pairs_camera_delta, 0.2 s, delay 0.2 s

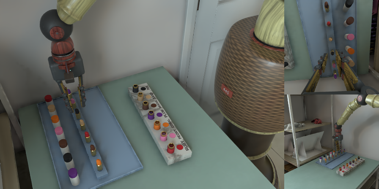R -217 27 875, 1 74 67, -93 25 -26, 28. Base. Camera 1480, 0 -74 -67

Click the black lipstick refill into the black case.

position x=-3 y=+0 z=+1 rotation rx=+0.2 ry=-0.4 rz=+0.4 | base forward=+0 left=+0 turn_left=+0.0
